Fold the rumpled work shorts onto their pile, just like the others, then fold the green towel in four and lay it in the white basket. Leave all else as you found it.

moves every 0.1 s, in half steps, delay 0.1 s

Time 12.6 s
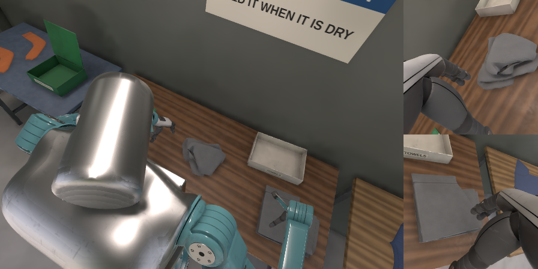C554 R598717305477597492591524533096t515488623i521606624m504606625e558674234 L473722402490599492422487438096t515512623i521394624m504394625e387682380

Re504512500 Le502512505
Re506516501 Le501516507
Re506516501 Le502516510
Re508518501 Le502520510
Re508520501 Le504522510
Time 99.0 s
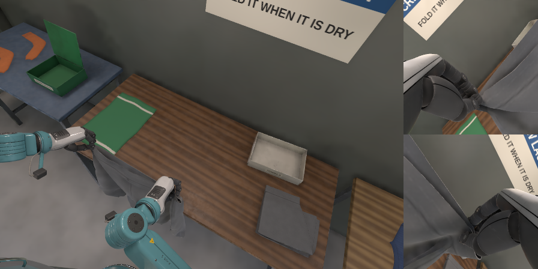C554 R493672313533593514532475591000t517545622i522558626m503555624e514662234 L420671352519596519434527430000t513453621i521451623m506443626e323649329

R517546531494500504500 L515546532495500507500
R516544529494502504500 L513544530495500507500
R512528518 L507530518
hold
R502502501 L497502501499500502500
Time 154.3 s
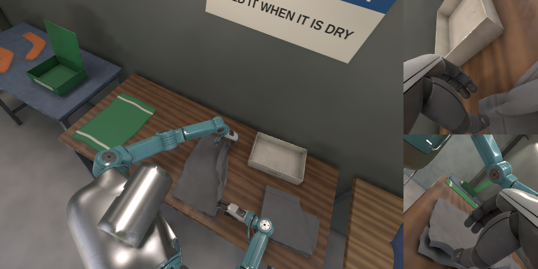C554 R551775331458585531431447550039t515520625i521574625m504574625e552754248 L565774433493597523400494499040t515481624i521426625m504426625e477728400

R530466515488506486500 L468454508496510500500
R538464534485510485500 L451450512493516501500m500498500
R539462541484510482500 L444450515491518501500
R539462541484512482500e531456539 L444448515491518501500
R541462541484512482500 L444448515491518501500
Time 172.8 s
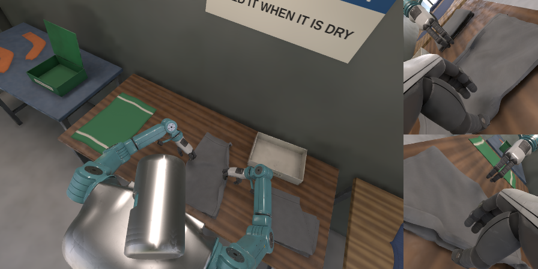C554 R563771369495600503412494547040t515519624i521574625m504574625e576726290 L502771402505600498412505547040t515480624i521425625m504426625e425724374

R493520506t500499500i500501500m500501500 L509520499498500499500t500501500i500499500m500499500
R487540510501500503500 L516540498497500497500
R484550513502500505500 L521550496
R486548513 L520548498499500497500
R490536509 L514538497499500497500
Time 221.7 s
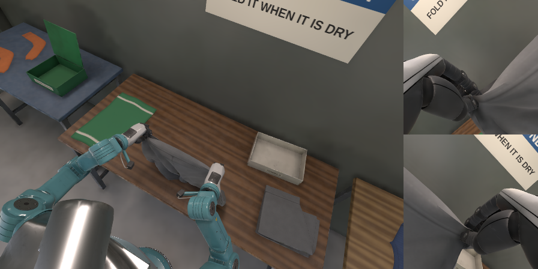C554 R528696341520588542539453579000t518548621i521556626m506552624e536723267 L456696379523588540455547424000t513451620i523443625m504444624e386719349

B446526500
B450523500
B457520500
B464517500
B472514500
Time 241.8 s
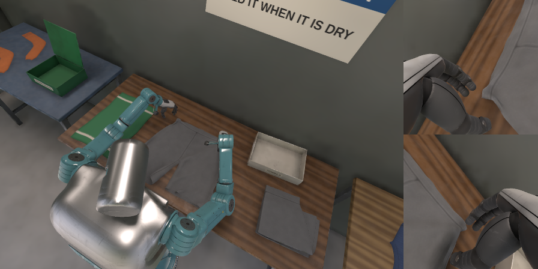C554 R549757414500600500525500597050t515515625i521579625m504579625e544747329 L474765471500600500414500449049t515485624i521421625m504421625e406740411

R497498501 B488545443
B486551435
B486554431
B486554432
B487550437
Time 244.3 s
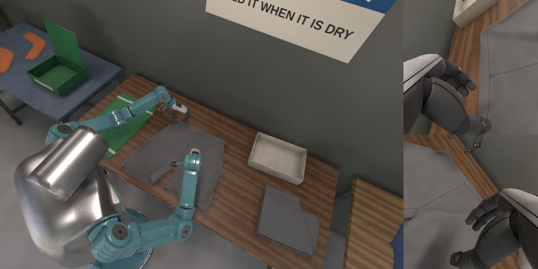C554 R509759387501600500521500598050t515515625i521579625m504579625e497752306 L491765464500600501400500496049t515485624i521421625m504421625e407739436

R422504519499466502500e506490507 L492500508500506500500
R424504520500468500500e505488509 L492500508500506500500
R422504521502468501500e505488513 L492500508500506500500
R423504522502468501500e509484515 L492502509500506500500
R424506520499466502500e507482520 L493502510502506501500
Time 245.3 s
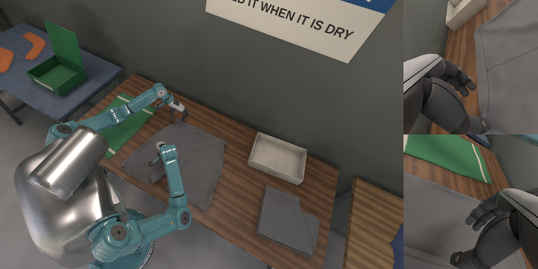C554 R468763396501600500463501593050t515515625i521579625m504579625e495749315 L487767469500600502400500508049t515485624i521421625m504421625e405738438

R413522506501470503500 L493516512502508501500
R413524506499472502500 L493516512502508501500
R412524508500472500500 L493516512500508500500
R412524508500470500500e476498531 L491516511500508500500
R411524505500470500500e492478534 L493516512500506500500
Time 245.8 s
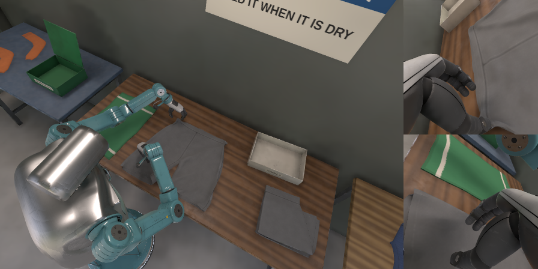C554 R444769398500600500440500580050t515515625i521579625m504579625e487752322 L485771472501600503401500516049t515485624i521421625m504421625e405737438

R413522506502470501500e503462538 L493516512502506501500
R413522506501470503500e503452545 L493514512502508501500
R419522507499472502500e497452547 L493514512500508500500
R448514504e496468531
R480506500500494500500 L499504502500502500500
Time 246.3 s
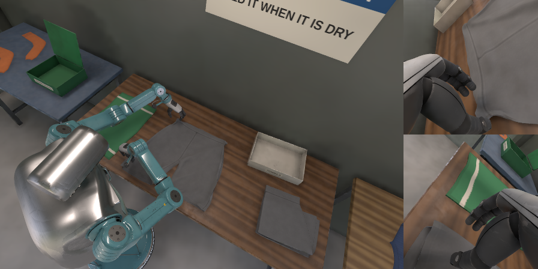C554 R422775400500600500421500561050t515515625i521579625m504579625e486743332 L483775476500600503402500522049t515485624i521421625m504421625e406735439

R498500499
hold
hold
R498516504e504496500 L501516498503500499500
R498532506e504494502 L502534496
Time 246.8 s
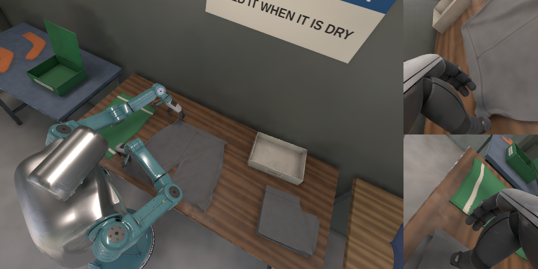C554 R419776400501600500419500559050t515515625i521579625m504579625e485741334 L483776476501600503403500523049t515485624i521421625m504421625e406735439

R499540508 L502542494
R497540507 L502540494503500499500
R496536505 L502536496
R499530502 L501530498
R500526500 L500526500
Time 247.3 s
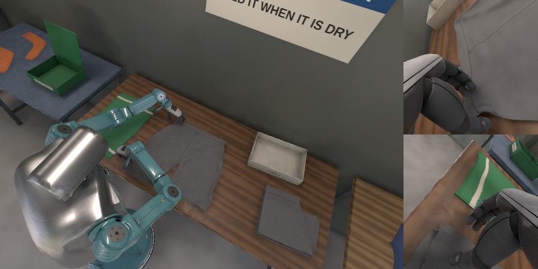C554 R418785401501600500419501559050t515515625i521579625m504579625e484742334 L484785475501600505403500523049t515485624i521421625m504421625e405739437

R500524500 L500524500
R500516500 L500514500
hold
hold
hold
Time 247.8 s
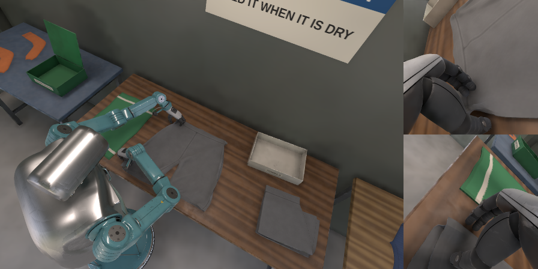C554 R418790401501600500419500559050t515515625i521579625m504579625e483744333 L484790475502600505403500523049t515485624i521421625m504421625e406740436

Rt501504500i500499500 Lt500497500i500501500
Rt501511499i500494500m500497500 L500502500t501490499i500505500m500503500
Rt500504500i500495500m500495500 Lt500496500m500505500
Rt500501500i500499500m500498500 Lt501489498i500507499m500504499
Rt501510498i500494499m500496499 L499502502t500502500i500502500m500501500
Rt500499500i500499500m500499500 Lt500493499i500505500m500502500
Ri500500501 Lt501484496i500512498m500506499
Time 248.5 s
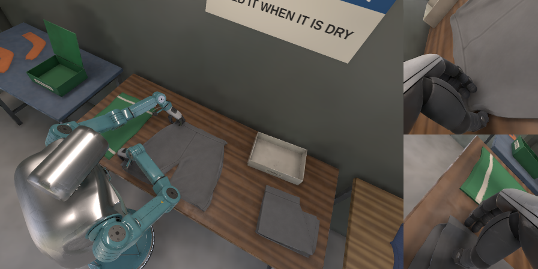C554 R418790401501600500419500559039t515521624i521575625m504576625e483744333 L484790475502600505403500523035t516476623i521426625m504425625e406740436

Rt500505499i500496499m500497500 Lt503469490i499521494m501511497
Rt501518496i500488498m500494499 Lt503470489i499522494m501512497
Rt502527492i500482495m500491498 Lt501485495i500511497
Rt500496502i500501501m500497501 Lt500499501i500504500m500504501
Rt500499501i500499500m500498500 Lt499505503i500502500m499501501
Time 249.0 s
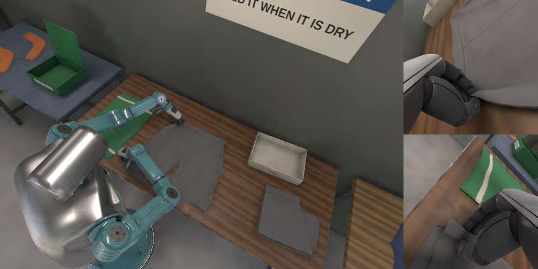C554 R418790401501600500419500559014t516537621i521563623m504569624e483744333 L484790475501600505403500523001t517454618i520440623m505436622e406740436

Rt501508498i499493499m500495499 Lt499506503m499500501
Rt502522492i499485495m500491497 Lt499510504i500498501m500498501
Rt501514495i500490497m500494498 L500502500t499513504i501494502m500497502
Rt500503499i500497499m500498500 Lt499513503i501493502m500496502
Rt500499501i500499500m500501501 Li501494502
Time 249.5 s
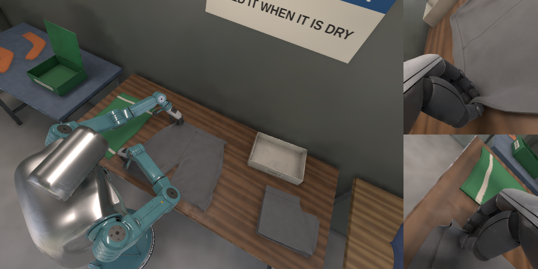C554 R418790401501600500419500559001t516543620i521558623m504561622e483744333 L484790475501600505403500523015t516467623i521438624m504435625e406740436

Rt499496502i500500501m500502502 Li500494502
Rt499495502i500501501 Li500495501
Rt499495502 Li500495501m500499500
Rt500496502i500502501 Lt500497500i500501500m500501500
Rt500494502i500503501 Lt501490498i500506499m500503499
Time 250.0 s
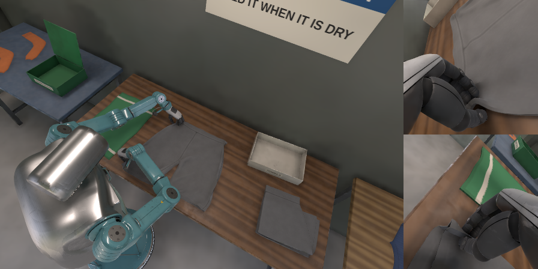C554 R418790401501600500419500559007t515539622i521559624m504563624e483744333 L484790475502600505403500523024t515473624i521434625m504433625e406740436

Rt500493502i500504501m500501501 Lt500496499i500502499m500502499
Rt500493501i500504501 Lt501488497i500508498m500505499
Rt500497501i500500501m500499501 Lt499502501i500501501m500503501
R500502500m500498500 Lt501491497i500506498m500503499
Rt500505499i500497499 Lt502479492i499514495m500507497
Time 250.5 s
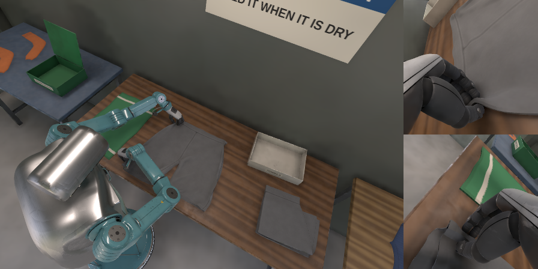C554 R418790401500600500419500559017t515531624i521564625m504564625e483744333 L484790475502600505403500523009t516463622i521440624m504437625e406740436

Rt501511497i500494498m500497499 Lt503473488i499518493m500510496
Rt501511497m500497499 Lt502483493i499512496m500507498
Rt501515495i500492497m500495498 Lt503477488i499518492m501508497
Rt502521491i500487495m501493497 Lt503478489i499518492
Rt504527485i499481491m501490495 Lt504474486i499521490m501509496
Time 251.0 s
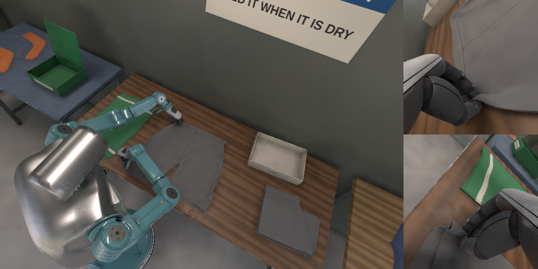C554 R418790401501600500419500559001t516542622i521557624m504559624e483744333 L484790475501600505403500523000t516457621i521443624m504443623e406740436

Rt504528485i499480491m501490496 L500502500t504472485i499522490
Rt504528484i499479490m500491496 Lm500509496
Rt505529484m500491496 Li498523489m500509496
Ri502478490m500490496 Lt504471484m500510496
Rt505529484 Li499524489
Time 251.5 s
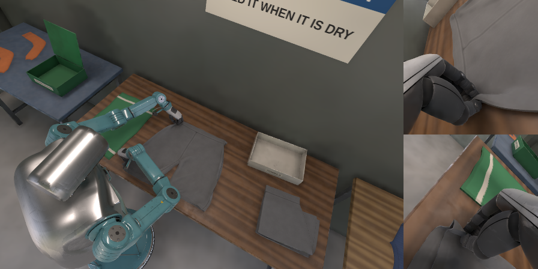C554 R418790401501600500419500559000t515543621i520558624m504557624e483744333 L484790475502600505403500523000t516457621i521443624m504444623e406740436

Rt504530483i499477489 L500504500
Rt503530483m501490495
Lt504470483i498524488m501510495
Ri498476489
hold
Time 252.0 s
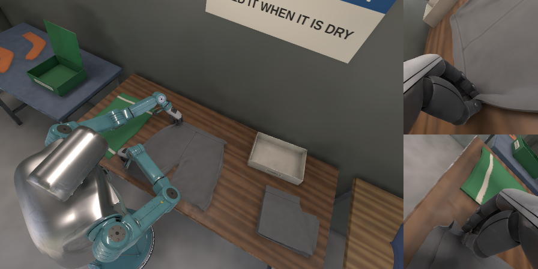C554 R418790401501600500419500559000t516545621i521558624m504554623e483744333 L484790475502600505403500523000t516457622i521443625m504444624e406740436

hold
Rt504530483m500492496 Li497524488
hold
R503484499501500503500i498476488 L501496498
R508454497502500505500i498475488e523476501 L506482496500498500500
R513430495504500506500e540452504 L509468495502496501500
R516420494504500506500e544442504 L508462497
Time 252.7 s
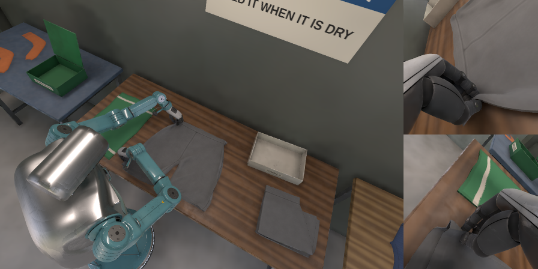C554 R419786401499600501419498559000t516545622i522558625m504554623e485743333 L484789475501600505403500523000t516457622i521443625m505444624e406740436

R517420492504500506500e543438501 L506462496503498499500
R522424490504500506500m501492496e540444493 L509462495501496498500
R525426487504500506500t504530482 L509462495
R530426485504500506500 L511464494502498501500
R535430480504500506500 L511466494502498501500
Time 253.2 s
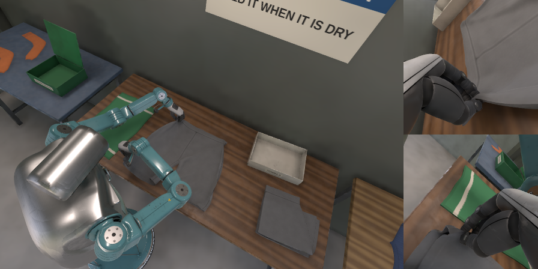C554 R424766399494600505420492559000t516545622i522558625m504553623e496729332 L486779474502600507402500520000t516457622i521443625m505444624e406738437

R539432480504500506500 L514464493503496499500
R542434477504500506500 L515466491
R548438475502500505500 L517468490503498499500
R550444474502500505500 L519468491502496501500
R553446473504500506500 L520468489
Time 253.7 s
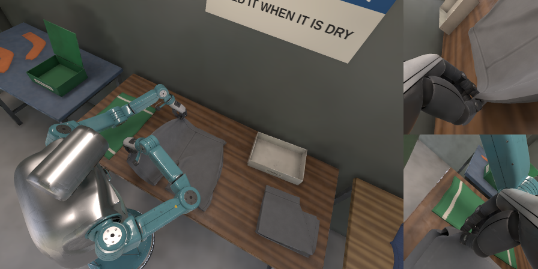C554 R434748393488599509420485559000t516545622i522558625m505553623e505722324 L490770472502600509402500517000t516457622i521443625m505444624e408736437

R556450470504500506500e528496455 L521470487503498499500
R562454468504500506500 L523472488503496499500
R549468473 L517478490
R525484487 L509488495
hold
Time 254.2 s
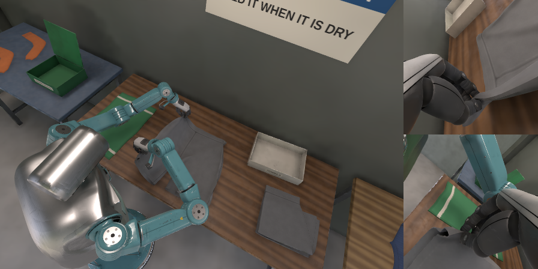C554 R449736386484598513421479558000t516545622i522558625m505553623e512721312 L495762469501599510401500514000t516457622i521443625m505444624e412733436

R499500502500500500500 L499502502
hold
hold
hold
hold
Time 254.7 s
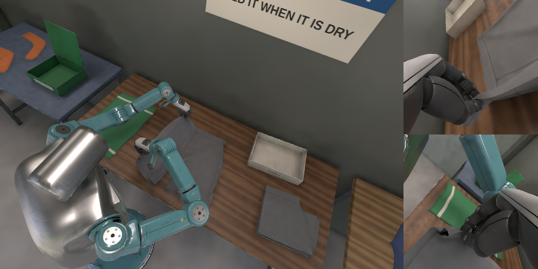C554 R449735386483598512421479558000t516545622i522558625m505553623e512721312 L495762469501599510401500514000t516457622i521443625m505444624e412733436

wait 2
B500499500
B503494500
B508484500
B513472500
B517461500
B521453500
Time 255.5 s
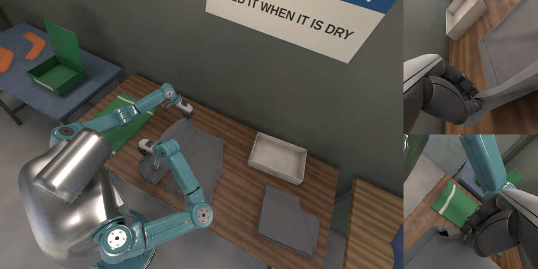C554 R455735383484598512421480558000t516545622i522558625m505553623e519721308 L501762466502599510401500514000t516457622i521443625m505444624e418733433

B524447500
B526444500
B526445501
B524448501
B522453500
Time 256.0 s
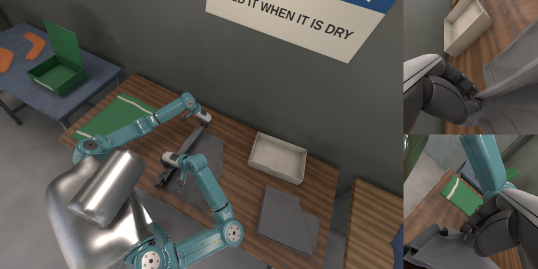C554 R484735367483598512421479558000t516545622i522558625m505553623e546721293 L530762450501599510401500514000t516457622i521443625m505445624e446733418

B518460500
B513470500
B508482500
hold
hold
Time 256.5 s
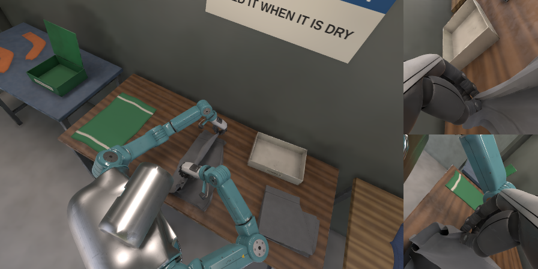C554 R503735357483598513421479558000t516545622i522558625m505553623e566721283 L549762440501599510401500514000t516457622i521443625m505445624e465733408

hold
hold
hold
hold
hold
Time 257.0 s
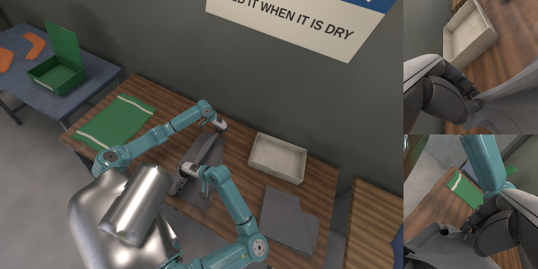C554 R502735357483598512421479558000t516545622i522558625m505553623e565721283 L548762440501599510401500514000t516457622i521443625m505445624e464733408

hold
hold
R500500500
hold
hold
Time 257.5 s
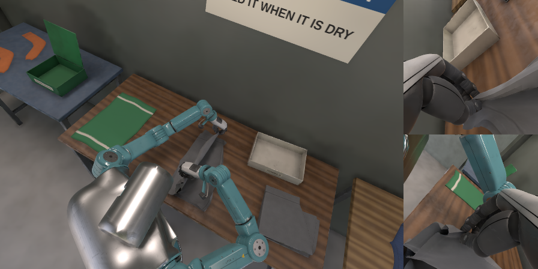C554 R502735357483598512421479558000t516545622i522558625m505553623e565721283 L548762440501599510401500514000t516457622i521443625m505445624e465733408

hold
hold
hold
hold
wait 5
R525514487504500506500 L509508495502498501500
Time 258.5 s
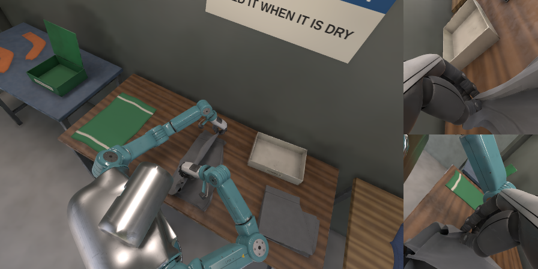C554 R502735357483598512421479558000t516545622i522558625m505553623e565721283 L548762440501599510401500514000t516457622i521443625m505445624e465733408

R550532474508500512500 L518516488505496504500
R561542469511500515500 L524522484506494507500
R556544472512500514500 L521520487507494505500
R550548475512500514500 L517522492505494504500
R547552477510500513500 L515524491505496504500
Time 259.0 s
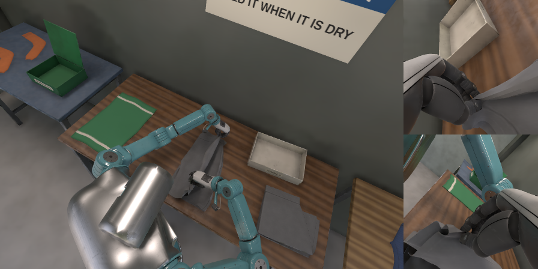C554 R514744352473594520424466556000t516545622i522558625m505553623e566730269 L552767438497599514401496510000t516457622i521443625m505445624e468733405

R544554478509500515500 L517524490504494506500
R542556479509500515500 L515524491504494506500
R539560480510500513500 L514522493507494505500
R536562483512500514500 L511524494507494505500
R532564485512500514500 L512526492504494506500
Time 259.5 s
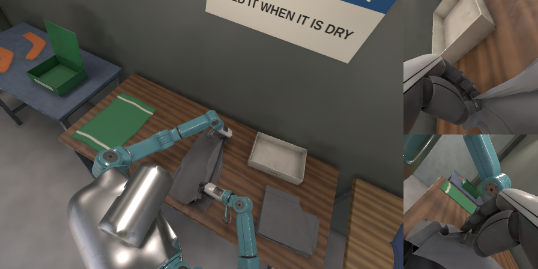C554 R524759346461588529429452552000t516545622i522558625m505553623e562742255 L556773436491598518401490505000t516457622i521444625m505445624e472733402

R530566487510500513500 L511526494504494506500
R526568489510500513500e476530485 L511526494505494504500
R522570490511500515500e475530493 L509526495505494504500
R518570493511500515500 L509528495504494506500
R514566493510500513500 L506526496504496506500
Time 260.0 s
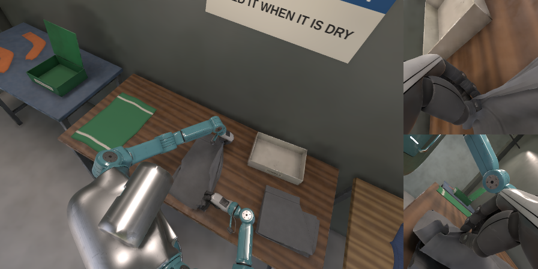C554 R531776344449578537437437546000t516545622i522558625m505553623e555751249 L558780434486597521401485499000t516457622i521444625m505445624e476732398

R508542497 L503516497503496503500
R503516499 L503506499502498501500
L500500500
R500500500500500500500
hold
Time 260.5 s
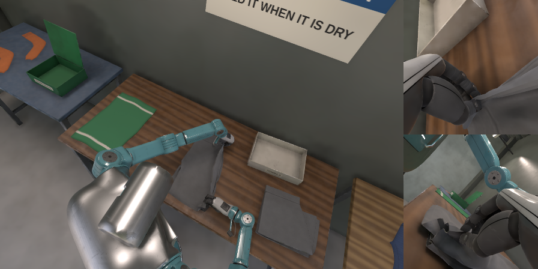C554 R532783343446575539440433544000t516545622i522558625m505553623e551755251 L559783434483596522401483496000t516457622i521444625m505445624e478731396

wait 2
R500504500 L500506500
R500508500t504530483 L500512500500502496500t504470484
R500508500t503522489i498481492m500495498 L503512499499502493500t503478490i498518492m499507497
R500506500t500504498i499492497m500501501 L504506500499502491500t501495499i499506498m499500500
R502502501t499489502i499503500m500507502 L507502499499502491500t500510502i501496500m499494501
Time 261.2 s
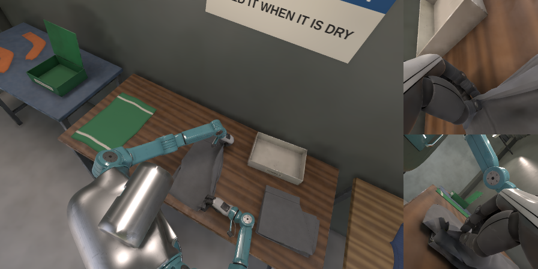C554 R532784343446574540440433544000t516545622i522558625m505553623e551756251 L559784434486596522401486497000t515457622i520443625m505444624e477733396

R503498499t499490502i499501500m500506502 L512502498499502491500t501510502i503497500m500495501
R506496496t499483503i499508501m500511502 L512502498499502491500t500517502i502491500m500490501
R509496495t500492502i500504501m500504501 L512500497500502489500t500508502i500496501m500497501
R511494494t500492500i500508500m500507500 L513498495500502489500t500508500i500493500m500494500
R517492492t500500499i500501500m500501500 L518494494499502491500t500502500i499498500m500498500
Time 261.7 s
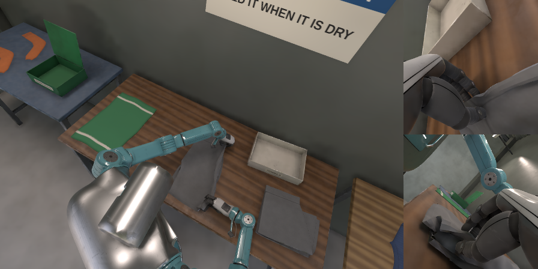C554 R534784343446574540440433544018t515530625i521563626m504563626e551756251 L562785433494597522400494499020t515471624i522436625m504436625e476735396

R523490488t500495500i500506500m500506500 L519490491501502494500t500506500i500493500m500493500
R528486486t500499500i500501500m500501500 L520486489501502494500t500501500i500498500m500498500
R531478483t500493500i500507500m500507500 L516478487t500506500i500493500m500494500
R534470482t500499500i500501500m500501500 L513468486t500502500i500498500m500499500
R534462482t500494500i500506500m500506500 L505458483t500507500i500493500m500493500
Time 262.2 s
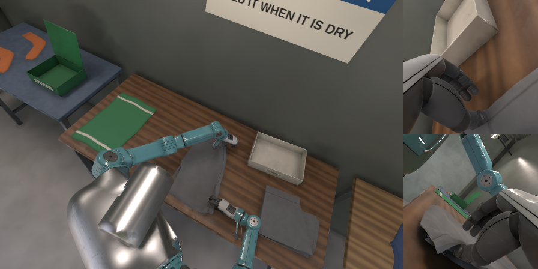C554 R540780339446574540440433544027t515526624i521568626m504568625e553753249 L567782431500597522400500501030t515475624i521431625m504431625e477735395

R533456484t500498500i500501500m500501500 L493458482t500508500i500492500m500492500
R533458488496500494500t500493500i500507500m500507500e525470493 L472472473495504502500
R535466495490500487500t500492500i500507500m500507500 L456488461490510502500t500505500
R536470498487500484500 L448496454488512502500
R536470498487500484500 L446496453487512501500
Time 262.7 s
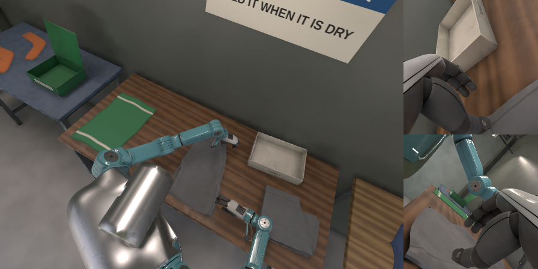C554 R549771336450578537437437546042t515518625i521576626m504576626e559747247 L563774424501598520400500504049t515485624i521421625m504421626e472739398

R536470498487500484500 L446496453487512501500
R535470500487500484500 L446496453486512503500
R535470500487500484500 L446496453486512503500
R533472499489500485500 L451496457488512503500
R522482499493500491500 L469498471
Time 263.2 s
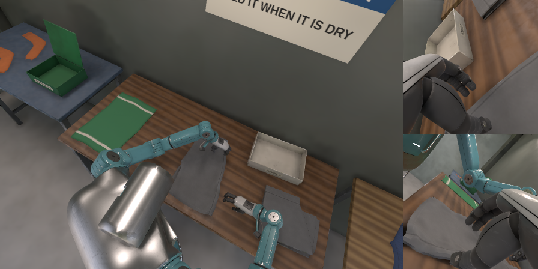C554 R559763335462588528429453552049t515514624i521579626m504579626e564738250 L549772411502600509401500514050t515486624i521421625m504421626e460749399

hold
L498502499497500501500
hold
L500500500
hold
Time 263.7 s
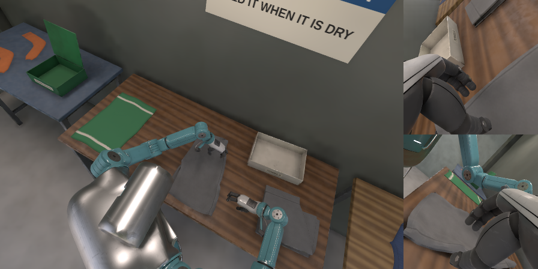C554 R562761335466591525427457554049t515514624i521579626m504579626e566736251 L545772408501600505402500517050t515486624i521421625m504421626e457751400

B500500501
B501498508
B503494522
B505489539
B507484552
